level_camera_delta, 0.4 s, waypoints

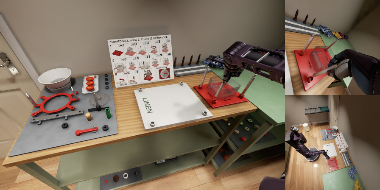R 404 360 524, 7 100 3, 72 -7 69, 5, tips 13 30 105, 21 49 104, 5 45 105, -8 36 47, -18 35 43. Base. Head -14 41. Camera 531, 0 66 75, 100 0 0

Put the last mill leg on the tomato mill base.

R500516500500500500495t500513495i498493498m500494497r500499500l500500500 B500500500
